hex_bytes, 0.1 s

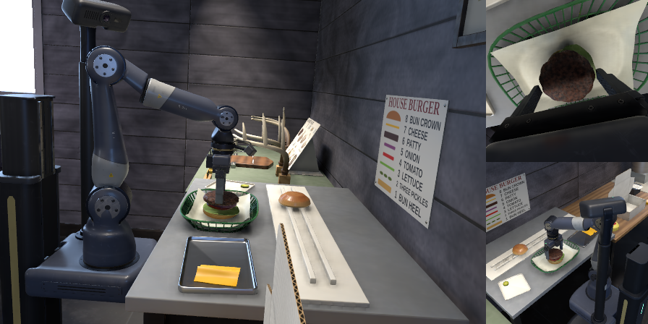R -45 324 1143, 0 100 -1, -1 -1 -100, 110. Base. Camera 391, 1 19 98, 100 -6 0

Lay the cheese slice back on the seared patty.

8017FD7A2800800800002800800800
